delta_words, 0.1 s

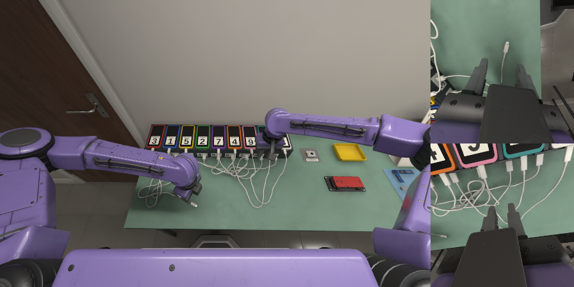R 202 590 353, 0 100 0, 100 0 -1, 22. L -91 618 198, 0 100 0, -45 0 -90, 51. Base. Head 0 55. Camera 1542, 0 82 57, 100 0 0

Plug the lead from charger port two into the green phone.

R right 0 L left 9 down 45 near 7 tipaway 0 B500500500
